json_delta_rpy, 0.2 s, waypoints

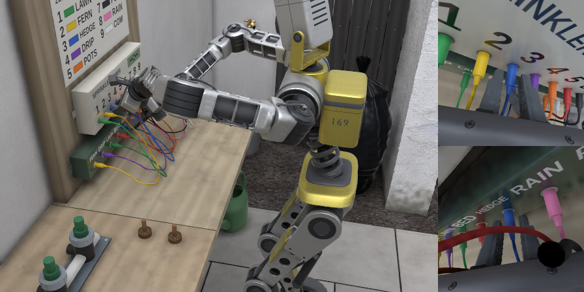R 605 2 92, 69 40 -60, 5 -86 -51, 21. L 601 95 209, 72 -27 -64, 4 -91 42, 21. Base. Camera -68 1314 909, 23 -82 -53, -96 -27 0

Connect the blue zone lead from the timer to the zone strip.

{"right": {"position": {"x": -19.8, "y": -11.2, "z": 16.8}}, "left": {"position": {"x": -21.2, "y": 7.5, "z": 16.6}, "rotation": {"roll": 0.0, "pitch": -0.1, "yaw": 0.0}}}
